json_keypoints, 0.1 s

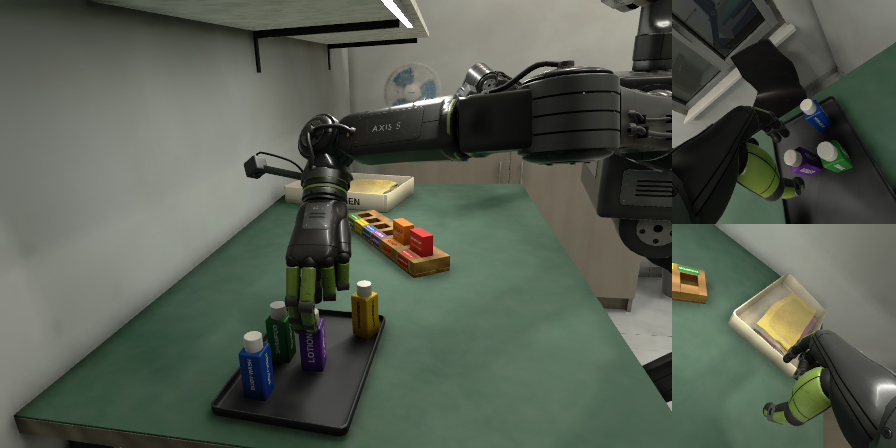R 443 -285 149, 1 0 -100, 100 1 1, 41, tips 15 8 124, 15 85 125, 6 44 75, -10 40 66, -21 39 59. L 473 540 93, 1 0 -100, 21 -98 0, 58, tips 15 -10 124, 23 -83 125, 6 -83 125, -10 -40 66, -22 -39 59. Base. Camera 237 1017 382, 36 -88 -32, -93 -36 -5
{"right": {"points": [441.6, -284.7, 268.7, 412.0, -285.0, 148.4, 473.3, -284.6, 148.9], "thumb": [15.0, 8.1, 124.5], "index": [14.9, 85.4, 125.3], "middle": [6.0, 43.5, 74.5], "ring": [-9.9, 40.1, 65.9], "little": [-21.4, 38.7, 59.2]}, "left": {"points": [471.7, 539.9, 213.3, 480.9, 501.6, 93.5, 464.3, 577.8, 93.2], "thumb": [15.4, -10.1, 124.4], "index": [23.3, -82.7, 125.4], "middle": [6.5, -83.3, 125.4], "ring": [-10.1, -40.2, 65.9], "little": [-21.7, -39.4, 59.2]}, "base": [0.0, 0.0, 0.000]}

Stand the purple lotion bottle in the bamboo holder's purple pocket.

{"right": {"points": [441.6, -284.6, 268.5, 412.2, -284.8, 148.2, 473.2, -284.4, 148.8], "thumb": [14.9, 8.2, 124.5], "index": [15.0, 85.1, 125.2], "middle": [5.7, 43.5, 74.0], "ring": [-9.9, 40.1, 65.5], "little": [-21.1, 38.8, 59.2]}, "left": {"points": [471.7, 540.1, 187.6, 480.0, 505.5, 67.8, 465.1, 574.1, 67.5], "thumb": [15.4, -14.0, 124.4], "index": [23.3, -77.8, 125.4], "middle": [6.5, -78.4, 125.4], "ring": [-10.1, -40.3, 65.8], "little": [-21.5, -39.4, 59.2]}, "base": [0.1, -0.2, 0.000]}
